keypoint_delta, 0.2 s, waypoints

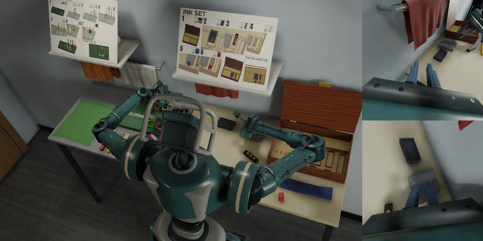R 123 1407 1151, -5 78 62, 52 -51 69, 18. L -204 1340 1336, 90 40 16, 6 24 -97, 20. Base. Camera 1512, -11 75 65, 99 15 0

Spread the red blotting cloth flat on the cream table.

R509490503475490508479493507 L500500501500500499500501499 B500500500
